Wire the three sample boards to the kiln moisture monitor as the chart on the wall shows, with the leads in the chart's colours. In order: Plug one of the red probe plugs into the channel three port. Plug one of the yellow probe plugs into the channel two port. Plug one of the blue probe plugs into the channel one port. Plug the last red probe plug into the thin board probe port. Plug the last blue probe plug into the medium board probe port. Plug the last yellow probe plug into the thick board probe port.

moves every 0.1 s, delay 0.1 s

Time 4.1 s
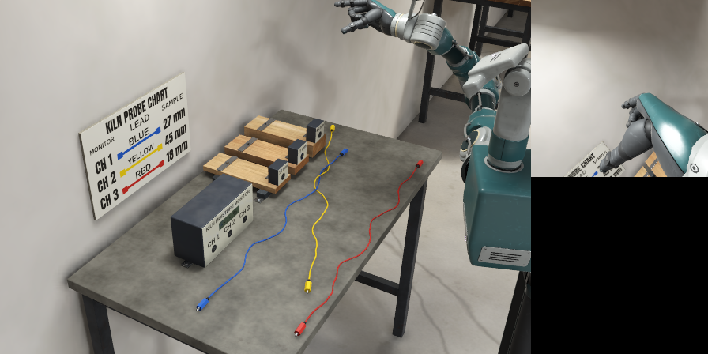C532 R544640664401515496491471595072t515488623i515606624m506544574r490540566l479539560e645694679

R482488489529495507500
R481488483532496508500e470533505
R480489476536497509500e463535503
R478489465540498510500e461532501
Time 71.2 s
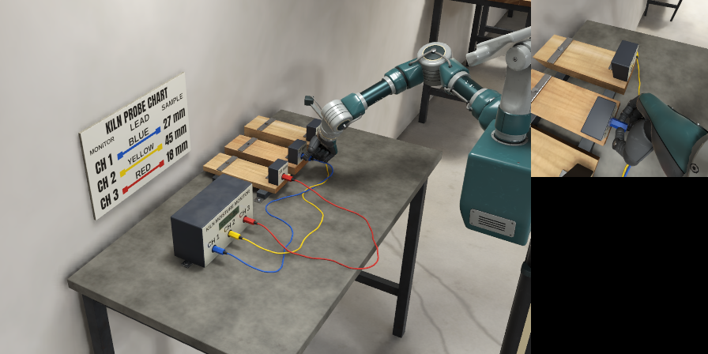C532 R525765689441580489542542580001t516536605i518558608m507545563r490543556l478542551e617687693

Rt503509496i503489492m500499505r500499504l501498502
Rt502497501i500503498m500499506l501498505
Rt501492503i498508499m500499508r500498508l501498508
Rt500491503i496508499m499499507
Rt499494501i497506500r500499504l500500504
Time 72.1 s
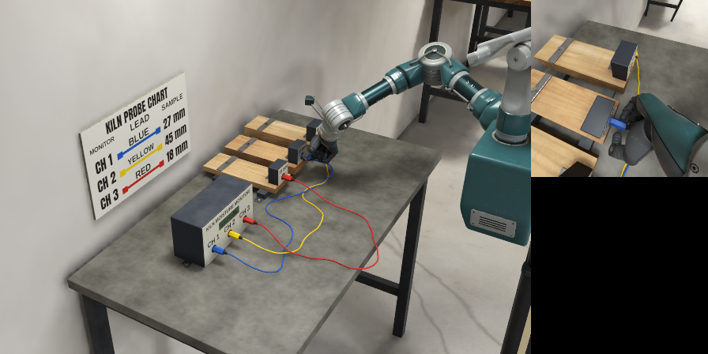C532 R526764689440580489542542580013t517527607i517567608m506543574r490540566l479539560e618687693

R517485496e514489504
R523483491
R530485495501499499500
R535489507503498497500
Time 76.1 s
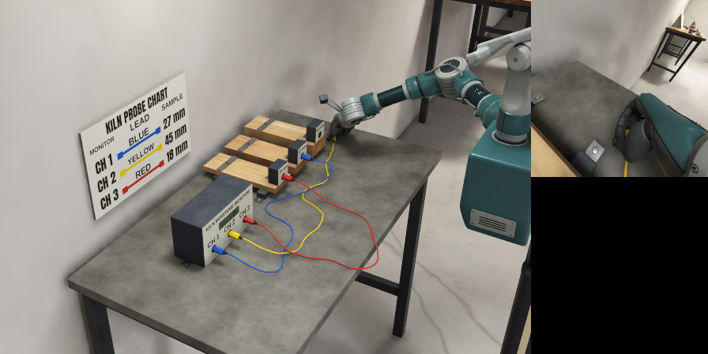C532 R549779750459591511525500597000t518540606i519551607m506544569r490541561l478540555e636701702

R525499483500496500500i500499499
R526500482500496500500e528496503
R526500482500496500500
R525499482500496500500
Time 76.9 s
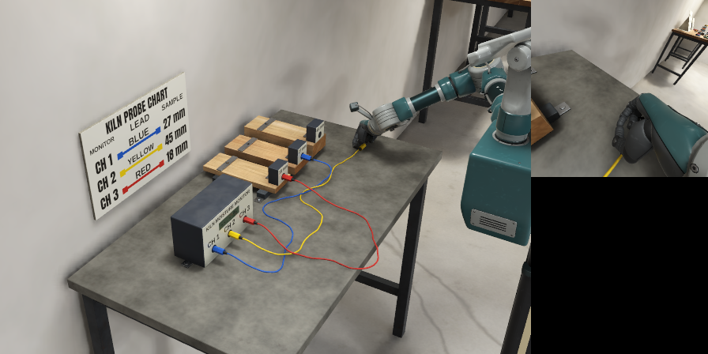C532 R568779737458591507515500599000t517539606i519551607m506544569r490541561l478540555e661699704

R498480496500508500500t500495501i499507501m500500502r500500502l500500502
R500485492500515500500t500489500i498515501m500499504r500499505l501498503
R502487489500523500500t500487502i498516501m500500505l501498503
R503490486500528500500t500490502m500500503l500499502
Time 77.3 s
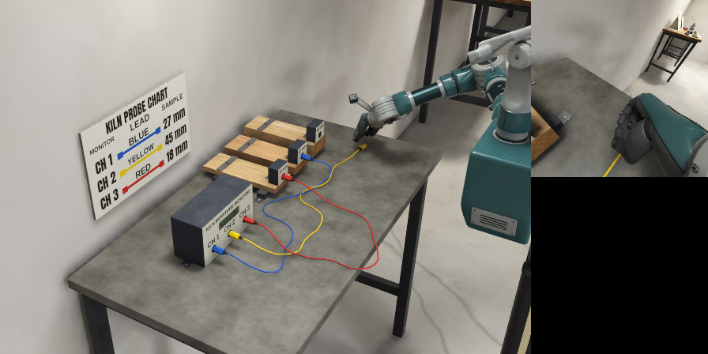C532 R569770735459590511526500597002t517535606i519558608m506544571r490541563l479539557e660698704

R503491484500531499500t500496500i499504500m500500502
R503493484500532499500m500500501r500500501l500501501e463495497
R503495485500532500500i500499499e464498496
R503496486500532500500e466502495
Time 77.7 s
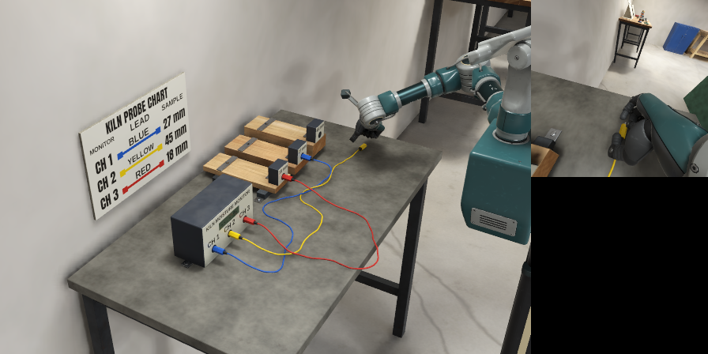C532 R570767730467591527564500577016t517526607i517569608m506543574r490540566l478538559e647697703

R503500485500533500500
R503502485500532499500
R503502486500530499500e470502492
R502502488500527500500e475497492
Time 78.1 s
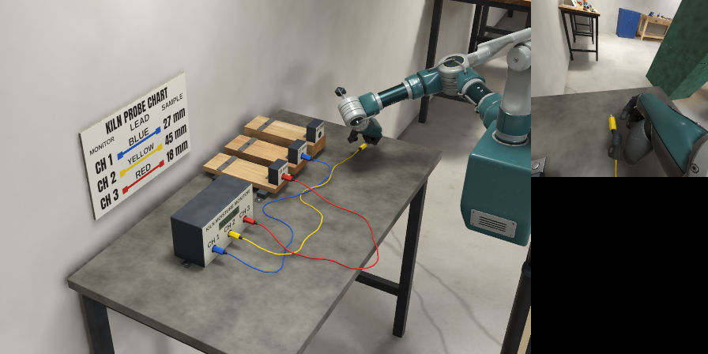C532 R572767725483590539592501538015t517526606i517568607m506543574r490540566l479539559e634699701

R501501491500521501500e480495493
R502501494500513500500e488495495
R501499497500506500500
hold
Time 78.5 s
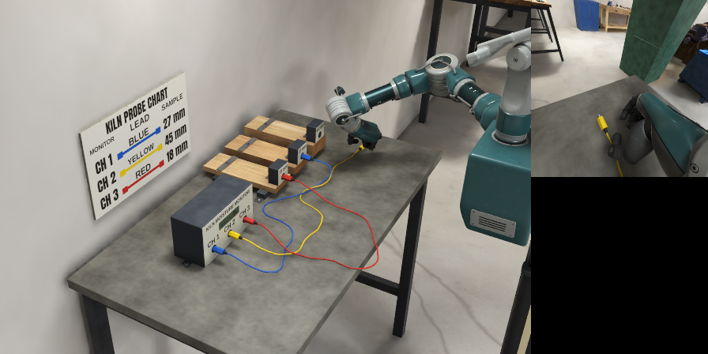C532 R573768721496590542600501508015t517526606i517568607m506543574r490540566l479539559e625697698

hold
hold
hold
R502505506500501500500t499497500i499503500
R502511514500503500500
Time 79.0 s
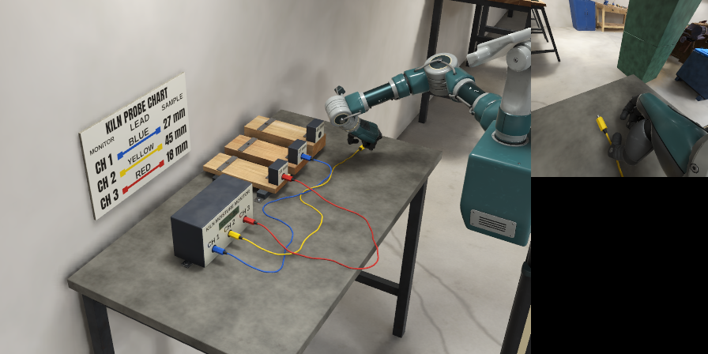C532 R573768721496591542600501507015t517526606i517568607m506543574r490540566l479539559e625697698

R503515519500504500500
R502516519500504500500t500499500i500501500
R502516514500503500500
R501514508501502500500
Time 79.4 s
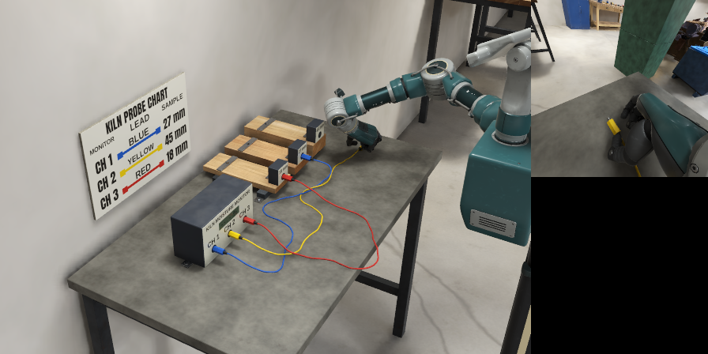C532 R574774729499591542600501501019t517523606i517571608m506543574r490540566l479539559e623701697

R501512502
R501510499
R500506498500500501500
R500503499
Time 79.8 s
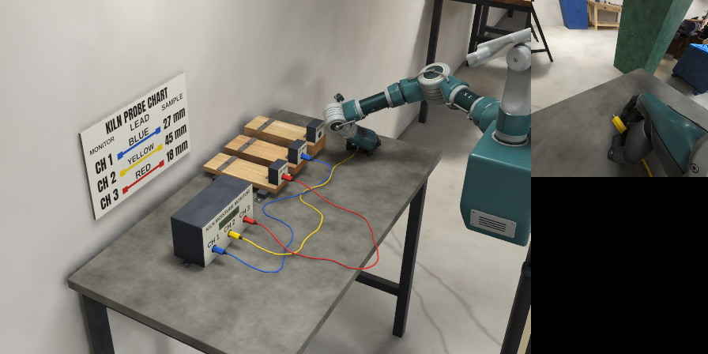C532 R575779731500590543600500499020t517523606i517571607m506543574r490540566l479539559e622704697

hold
Rt500502501i500498501
Rt500508501i500492501
Rt500511501i501489501
R501503499t500510500i501489501
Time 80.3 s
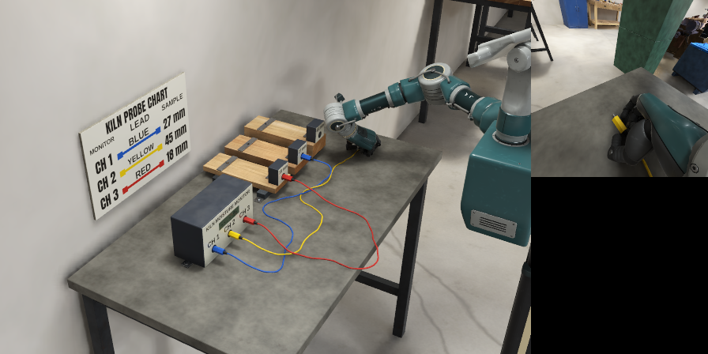C532 R575779731499590543600501499018t517523606i517570607m506543574r490540566l479539559e622704697

Rt500507500i501495500
Rt499497498i500497498
Rt500506495i502489493m500500497r500500497l500500498
Rt501515491i504482489
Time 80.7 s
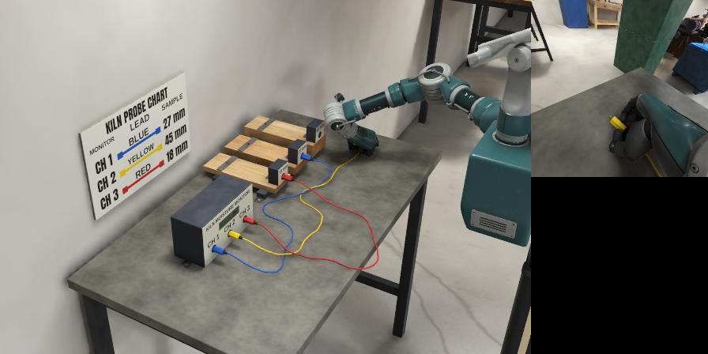C532 R575779731499590543600501499006t518532607i518561608m506543574r490540566l479539559e622704697

Rt502518492i504483490m500500497r500500497l501500497
Rt502519492i504482491m500500497r500500497
Rt502519491m500500497r500500497l501501498
Rt502517492i503483491m500500497r500500497l501501498
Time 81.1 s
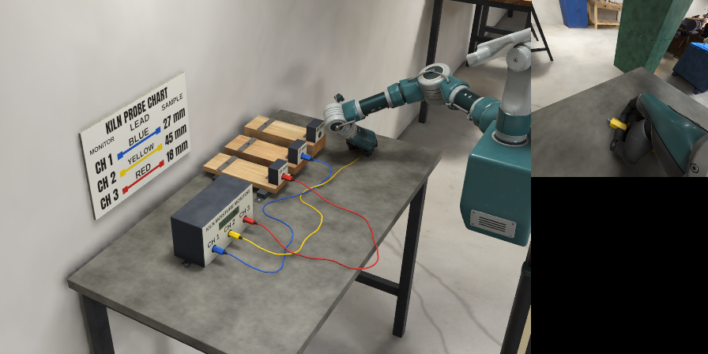C532 R574780731499591543600501499002t518534604i519557605m506543570r490540562l479539556e622704697

Rt502515492i503485491m500500497r500500497l500500498
R502501498t501511494i502488493m500500497l500500498
R502496499t501509496i501489495m500500497r500501497l500500498
R501489499t501507497i500490495m500500497l500501498
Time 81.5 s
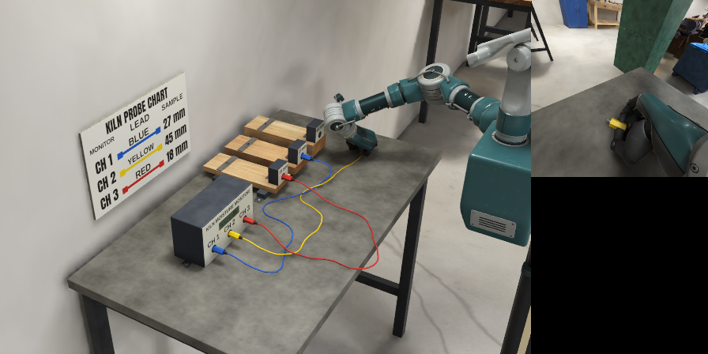C532 R574780731499591542600501499001t518534605i521557607m506544566r491540559l479540553e622704697

R500484497500499501500t502504498i500492496m500501498r499501498
R498483494501496502500t502500499i501496498m500501498r499501499l500501499
R496485490503491504500t501499499i500498499m500501500r499502499
R493488484505485507500m500500501r500501501l500501501
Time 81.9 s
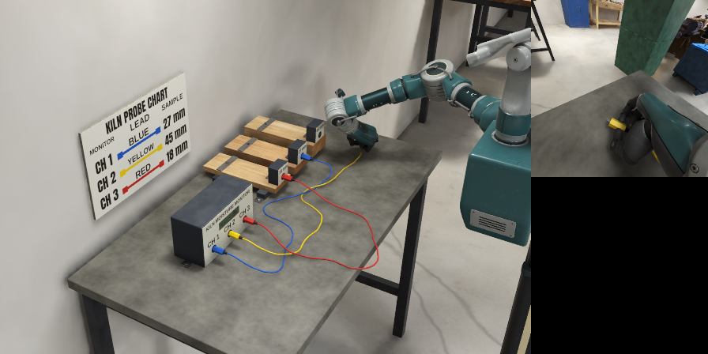C532 R574775731498591542600502500002t518534606i519557608m506544563r490541557l479541552e624701698

R490488479505479511500m500500502l500500501
R487487475503475514500t500503498i501496498
R486485474500473514500t500505497i501494497r500501500
R485485475496472512500t500506497i501493496m500500499r500501499l500500499
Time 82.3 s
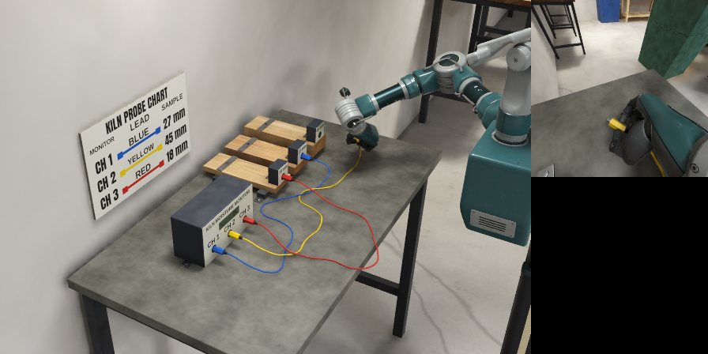C532 R569769723471585543594516531004t519532606i518558608m506544564r490542558l478541552e633696701

R484485477492472509500t500506497i501492496e527490504
R484486478489472506500t500502499i501495498m500501498r500500498l500501499
R482487480488472504500t500501499i501496498
R481489485489474502500i501497498
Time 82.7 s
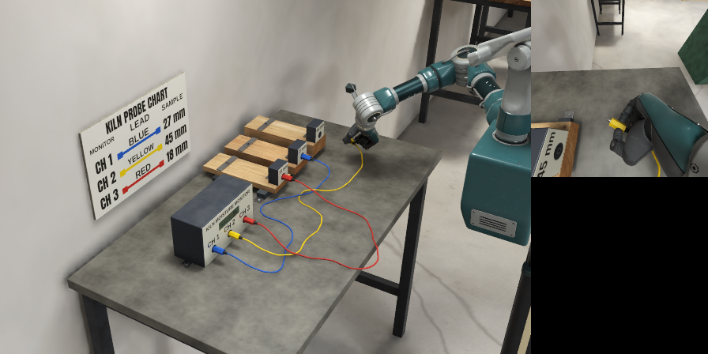C532 R561763712446583517571533563003t519533606i518558607m506545563r490543556l478541551e645692702

R478494495493483501500t500501499m500500501r499500500
R478500504496492501500r500500501
R485502504498497500500r500500501
R495500501500499500500
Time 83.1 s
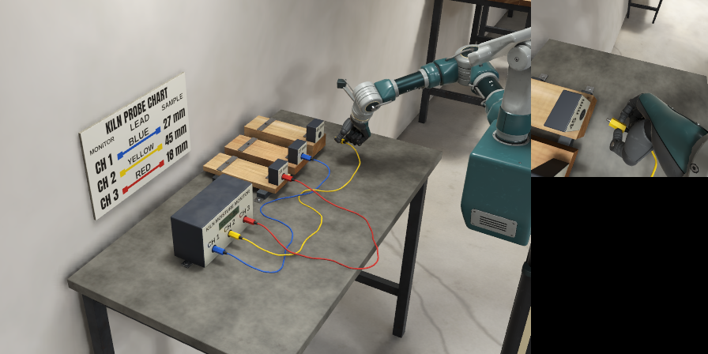C532 R552761709443582493552542574004t519533606i519558607m506545563r490543556l478542551e645692703

hold
R502499499m500500499r500500499
hold
hold
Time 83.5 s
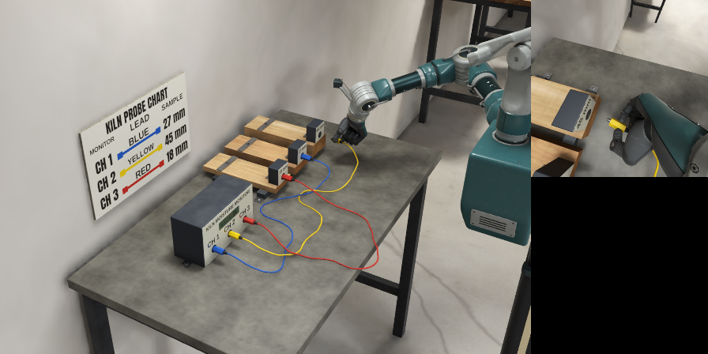C532 R551761709443582492551542575004t519533606i519558607m506545564r490543557l478542551e644692702

hold
R496499502500497499500
R492498505499494499500
R490498506499492499500
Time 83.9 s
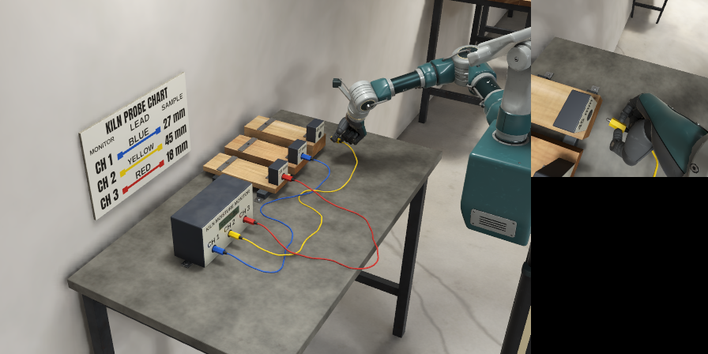C532 R549761710444583490549542576004t519533606i519558607m506545563r490543556l478542551e644692702

R491499506499493499500
R491499505500495499500
R491499505
R492499503500499500500
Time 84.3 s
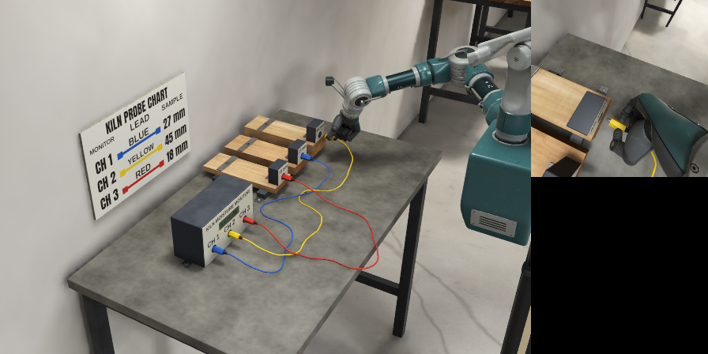C532 R545761713447583484543542580004t519533606i519558607m506545563r490543556l478542551e642693702

R494499502t501503498i501495498
R495498502t501506496i501492496m500499501r500500501
R495498501t501508496i501490495
R494498501t501509495i502489494
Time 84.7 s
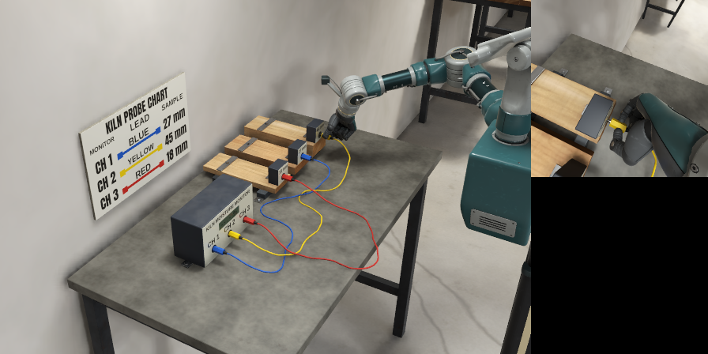C532 R543760714447583484543542580003t519534606i519558607m506545563r490543556l478542551e639693702

R493498501t502511494i503487493m500501499r500501499
R492498501t502513493i503485491
R491497501t503515492i504483490
R490497501t503517491i504481488
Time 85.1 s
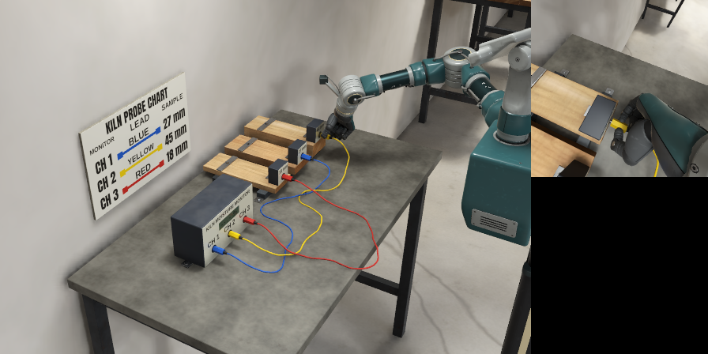C532 R542760715447584484543542580002t518535605i518558607m506545563r490543556l478542551e637693701

R489496501t504519489i505479486
R489496500
R488495500t503518489
R488495500
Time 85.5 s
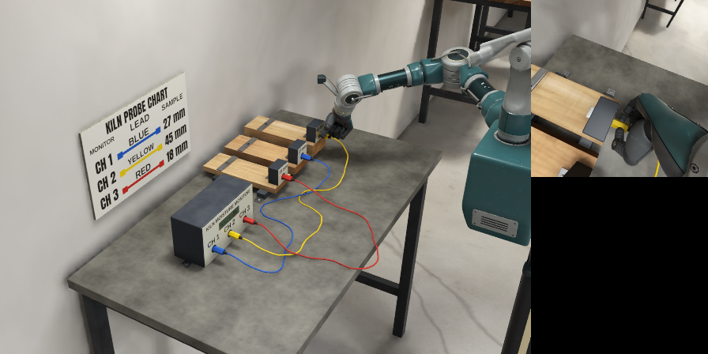C532 R541760715448584484544542579001t517536604i518558607m506545563r490543556l478542551e635693701

hold
R489496500
hold
hold
R495497499
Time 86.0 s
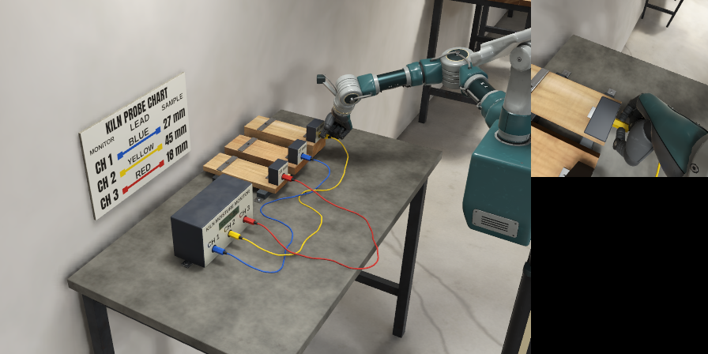C532 R540760715447584484544542579000t515537604i518559607m506545563r490543556l478542551e634693700

R499497498e506497501
R501498498e506497501
R502498497e505499501
Re501498500
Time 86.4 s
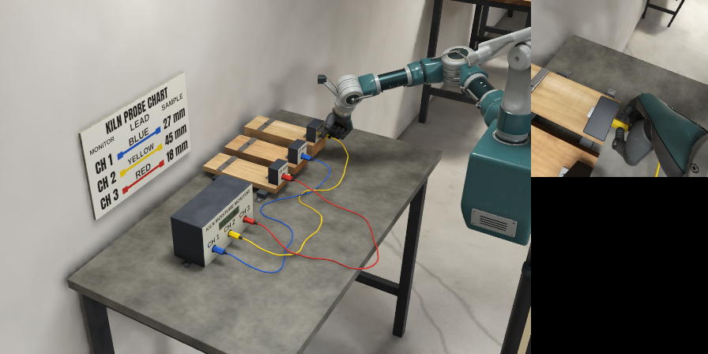C532 R540760715447583484543543580001t517536604i518558607m506545563r490543556l478542551e636692701

hold
R500498497
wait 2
Rt501509495i502488494
Rt499500500i500499500
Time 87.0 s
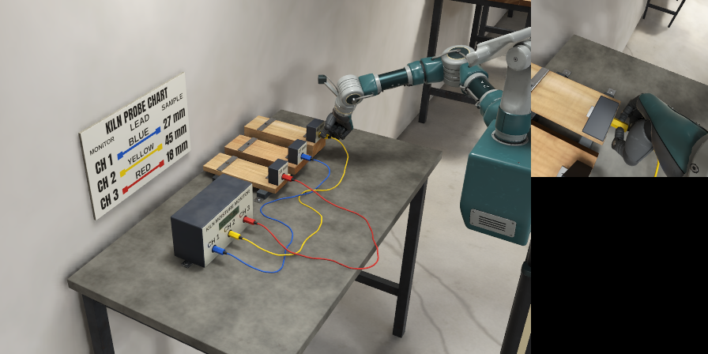C532 R541760715447583484542543580001t517536604i518558607m506545563r490543556l478542551e636692701

Rt500499500i500501500
Rt500498500
Rt500497500i500500499
Rt500497501i500501499
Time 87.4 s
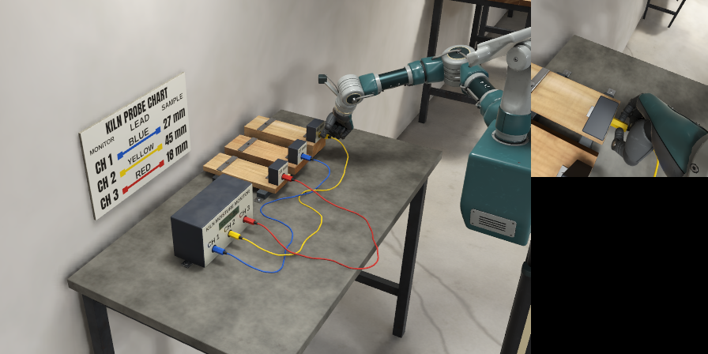C532 R541760715447583484542543580003t517535605i518561609m506545563r490543556l478542551e637692701

Rt500494502i499506499m500499504r500498503l501498502
Rt500496501i499506499m500498507r500499503l500499503
Rm500498507r500498506l501498505
Rt501499500i500501500m500499507r500499504l500499504
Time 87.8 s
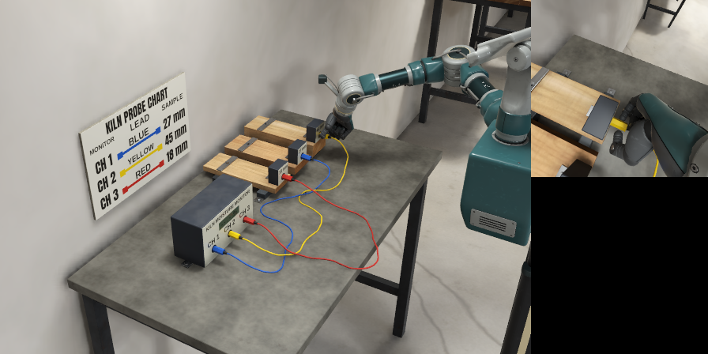C532 R541760715447583484542542580011t517529606i517566607m506544566r490542558l478541553e637692701

R503496499t500494500i499504500m500500505
R508490500t499489500i499510500r500500502l500500502
R513486498t498488502i498511502
R517485494r500500502l501500502
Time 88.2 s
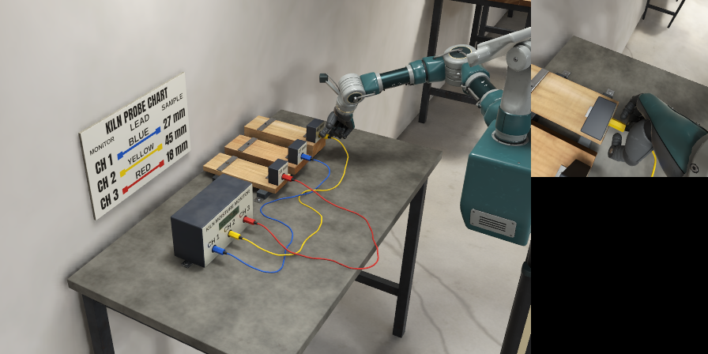C532 R542758715447583484543542580020t517523606i517572607m506543574r490541562l478540557e638691701

R523484489501500500500r500500502
R529482484501500501500i500501500
R533478480503502503500r500499501l500500501
R535473479506503505500r500499501
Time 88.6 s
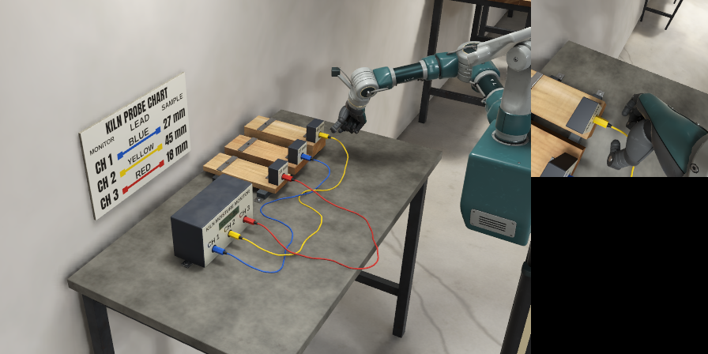C532 R550753713447583485542542580031t515515608i516579609m506543574r490541565l479540559e649689702

R533472479508504506500
R530473481509504506500
R524478485508504506500
R517484489506503504500
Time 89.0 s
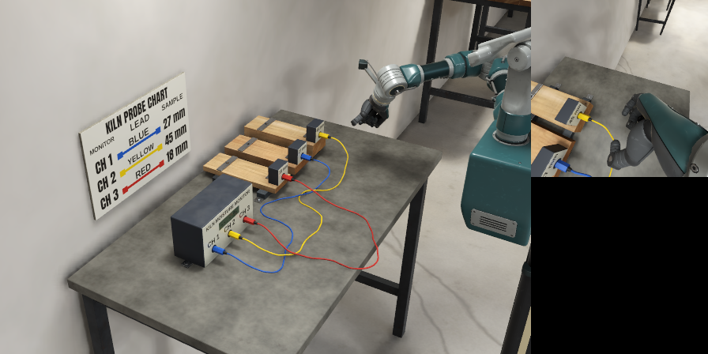C532 R566740704439579497543537582032t515515608i516579609m506543574r490540566l479539560e664689702

R510490493503501502500
R504495496501500501500
hold
hold
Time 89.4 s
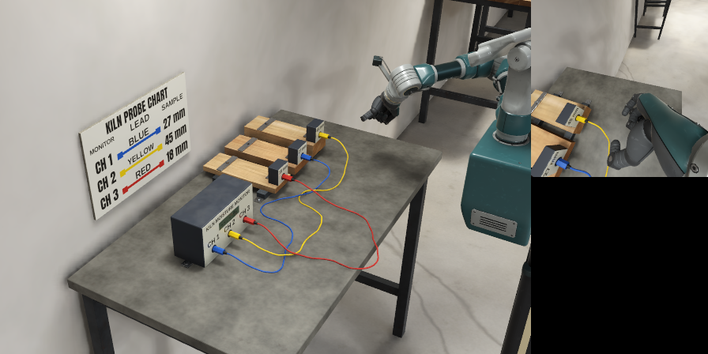C532 R571735702435576503544534583032t515515608i516579609m506543574r490540566l479539560e669689702

hold
hold
hold
hold
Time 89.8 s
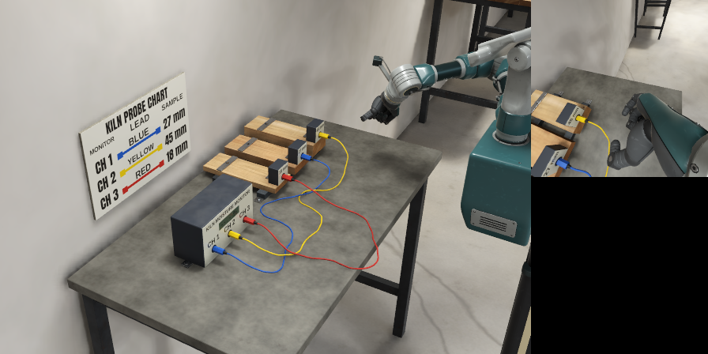C532 R571735701435576503544534583032t515515608i516579609m506543574r490540566l479539560e669689702

hold
hold
hold
hold
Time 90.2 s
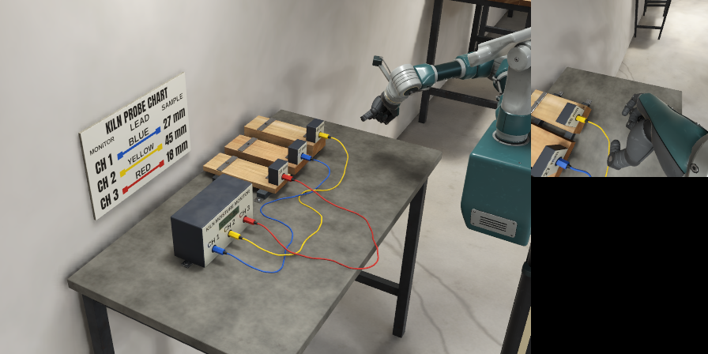C532 R571735702435576503544534583032t515515608i516579609m506543574r490540566l479539560e669689702

done
